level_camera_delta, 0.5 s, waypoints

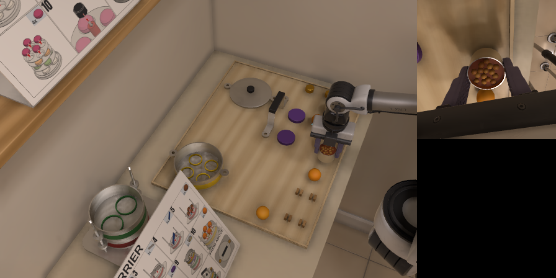R 293 1041 785, 0 100 0, 94 0 -33, 49. Base. Camera 1954, -4 78 63, 100 5 0

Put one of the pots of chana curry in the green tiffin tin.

R450420470500500500490
